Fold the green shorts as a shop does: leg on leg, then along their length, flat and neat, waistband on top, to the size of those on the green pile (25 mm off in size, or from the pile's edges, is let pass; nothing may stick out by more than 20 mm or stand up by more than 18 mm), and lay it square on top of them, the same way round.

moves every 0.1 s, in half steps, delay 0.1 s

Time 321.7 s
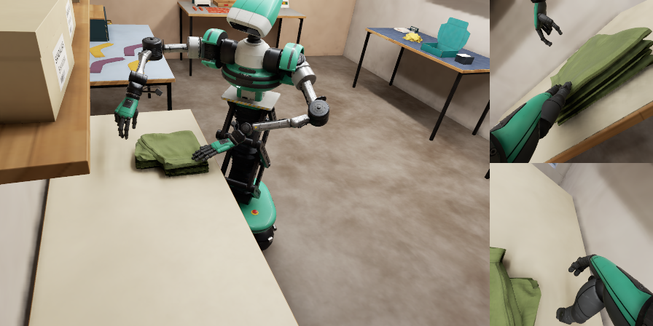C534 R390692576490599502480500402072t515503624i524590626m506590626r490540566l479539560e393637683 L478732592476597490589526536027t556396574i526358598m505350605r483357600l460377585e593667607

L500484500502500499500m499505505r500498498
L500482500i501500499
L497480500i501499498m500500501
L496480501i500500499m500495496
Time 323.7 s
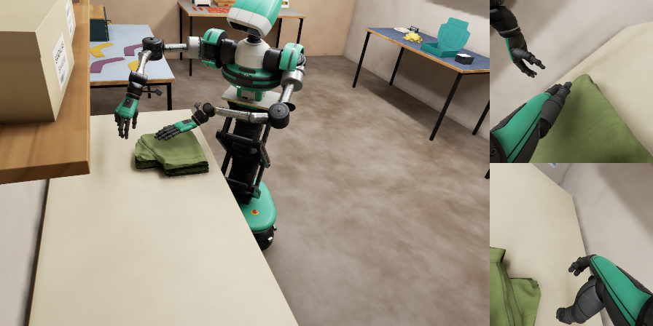C534 R390692576490599502480500402072t515503624i524590626m506590626r490540566l479539560e393637683 L432722613473595487586530541029t556396574i526357596m504347602r482355598l460377585e550676610

L436512528
L458512517498498501500
L477514510
L491518504
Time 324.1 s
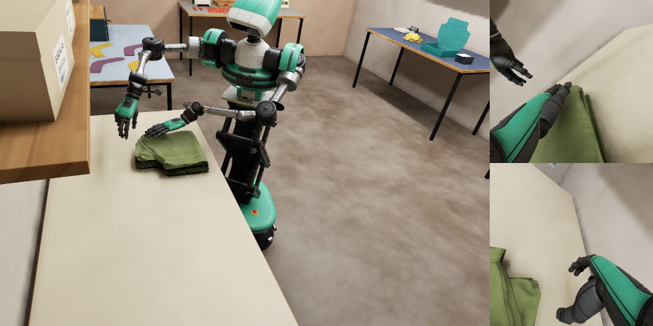C534 R390692576490599502480500402072t515503624i524590626m506590626r490540566l479539560e393637683 L418725619472595486585532542029t556396574i526357596m504347602r482355598l460377585e537678618

L495518504e494502505
L498518504
L498518501
L500518500
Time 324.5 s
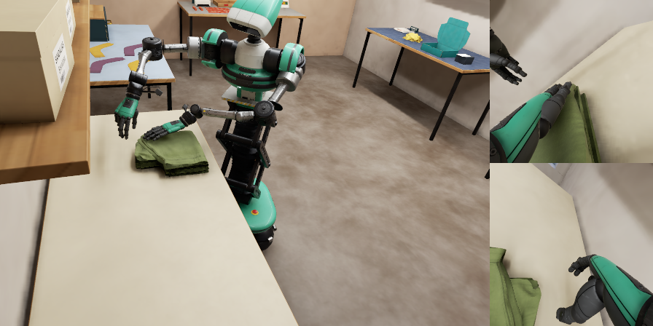C534 R390692576490599502480500402072t515503624i524590626m506590626r490540566l479539560e393637683 L417729620471595486585532542029t556396574i526357596m504347602r482355598l460377585e535679620

L500518500
L500516500
L501516502
L503516500m501500500
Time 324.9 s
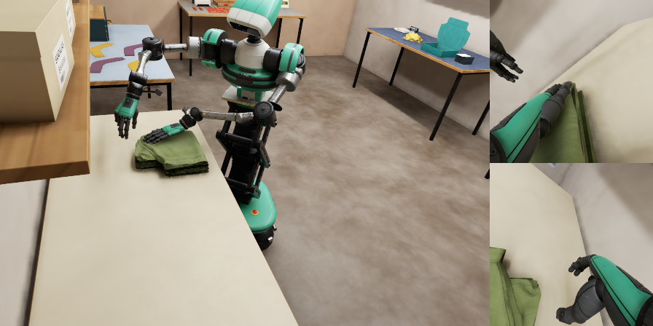C534 R390692576490599502480500402072t515503624i524590626m506590626r490540566l479539560e393637683 L416733620471595485585532542030t556396574i526356596m504347602r482355598l460377585e534681621

L502514499i500500501
L502516499m501501502r500501501
L500516500
L500518500i500503503m500503504r500503502
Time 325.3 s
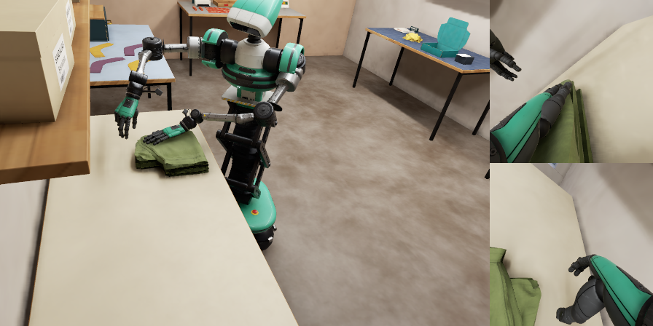C534 R390692576490599502480500402072t515503624i524590626m506590626r490540566l479539560e393637683 L416735620470594485584534542032t556396574i527354594m504344599r482353595l460377585e535682622

L502518499i500503503m500504505r500504504
L502520499i500504504m500505505
L502522499m501506506r501505505
Li501505506m501506507r501505506
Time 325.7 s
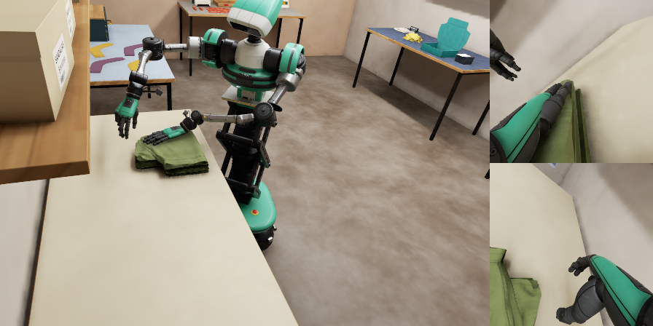C534 R390692576490599502480500402072t515503624i524590626m506590626r490540566l479539560e393637683 L416736620468594484584535541032t556396574i527354594m504344598r482353594l460377585e535683623

Lm501507508r501506507
Li501506507m501508509r501506508l500501501
Li500506507m501508509r501507508
Li500506507m501508510r501507509l500502501
Li500507507m501509510
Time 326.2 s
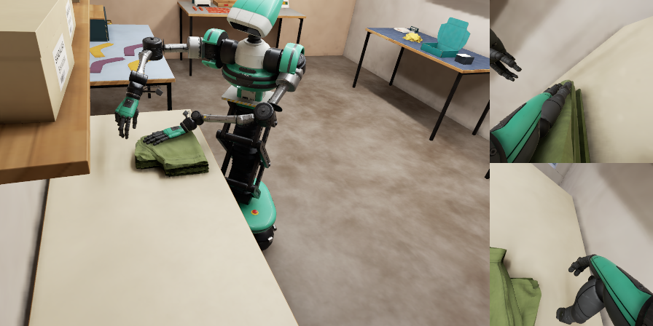C534 R390692576490599502480500402072t515503624i524590626m506590626r490540566l479539560e393637683 L416736620467593483583537541031t556396574i527355595m504344599r482353595l460377585e535683623

Li500507508r501508509
Lm501509510
hold
Lm501509510l501501501
L506518501r502508508
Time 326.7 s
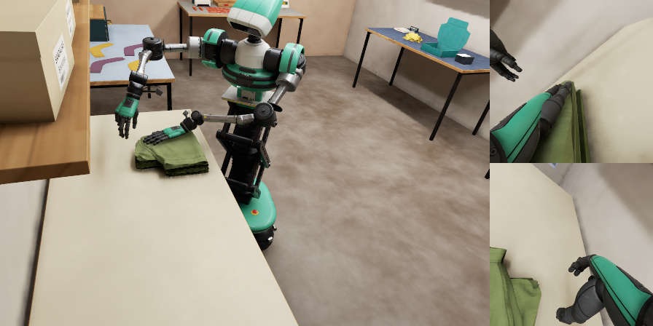C534 R390692576490599502480500402072t515503624i524590626m506590626r490540566l479539560e393637683 L416736620467593483583537541030t556396574i527356597m504346601r482354597l460378585e535683623

L506510501m501510509l501501502
L503504500
L503498500l500500501
L506490501r501506506l499499499e496484488
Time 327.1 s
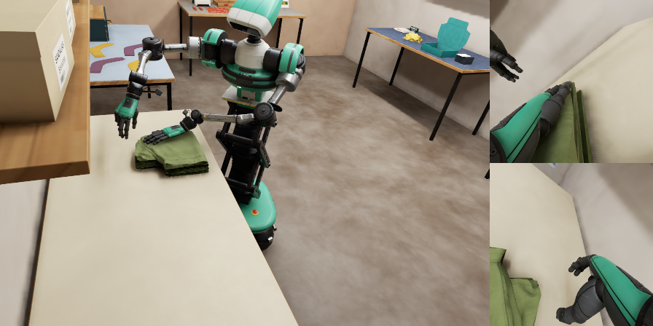C534 R390692576490599502480500402072t515503624i524590626m506590626r490540566l479539560e393637683 L416734620468593484584536541028t556396574i527358599m505348603r483357599l461379587e535683623

L506486501m500506506r501504504e497484487
L503482500i500502501m500505505e499486488
L503478500i500500499m500503503r499500500l500499499
L503476500i500498497m500501501r499498498
